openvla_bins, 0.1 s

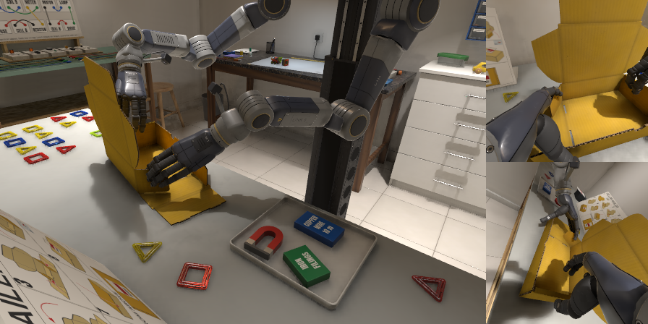R -294 -108 857, -15 90 40, 37 43 -82, 56, tips 15 12 124, 24 83 125, 6 83 125, -10 40 66, -22 40 59. L -161 10 750, -46 50 73, 72 -26 64, 96, tips 15 30 113, 22 -123 113, 3 -126 112, -13 -125 110, -29 -119 90. Base. Camera 1209, 3 -88 -47

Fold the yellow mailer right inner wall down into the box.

131 130 123 128 151 136 166 128 128 128 128 128 128 128 128 128 128 128 128 128 128 128 128 128 128 128 128 128 255 128 128 128 128 128 128 128 128 128 128 128 128 128 128 128 128 128 128
